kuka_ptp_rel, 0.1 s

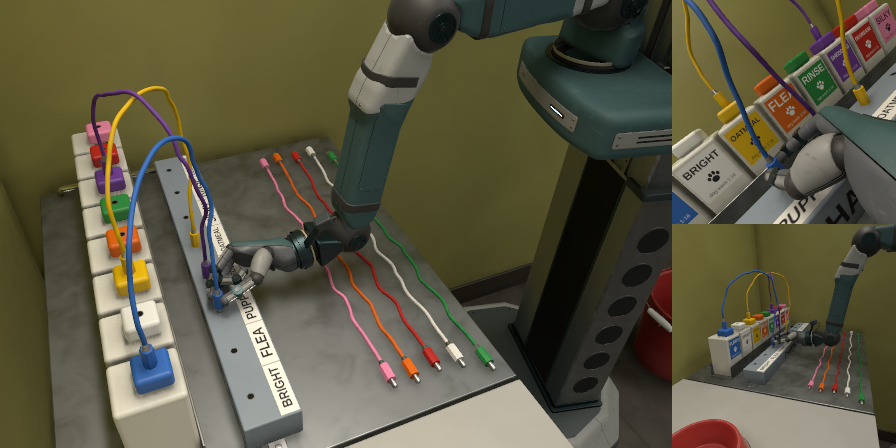R joints -17 82 87 -71 82, 701 229 78, 58 80 -18, 81 -58 3, 2, tips 17 35 123, 17 59 124, 7 45 63. Torso joints 742. Base. Camera 636 862 726, -13 -76 -64, -99 16 1

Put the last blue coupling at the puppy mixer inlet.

PTP_REL {A1 0.01, A2 -2.08, A3 1.58, A4 3.70, A5 -0.02}
GRIP(0.0)
